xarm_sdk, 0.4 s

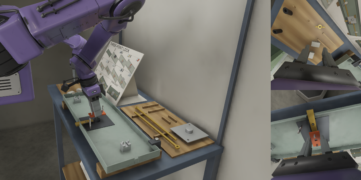R 352 -33 85, 21 0 -98, 0 100 0, 30. L 403 382 78, 0 0 -100, 53 -85 0, 45. Base. Camera 92 -778 483, 47 80 -36, 87 -49 5
right.set_servo_cartesian([352.2, -33.0, 84.7, -179.8, 12.0, 179.8])
right.set_gripper_position(275)
left.set_servo_cartesian([402.7, 382.2, 77.9, -179.7, 0.1, 32.1])
left.set_gripper_position(406)
base.move(0.0, 0.0, 0.0)

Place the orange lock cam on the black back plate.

right.set_servo_cartesian([351.5, -33.2, 77.0, -180.1, 12.3, 179.8])
right.set_gripper_position(0)
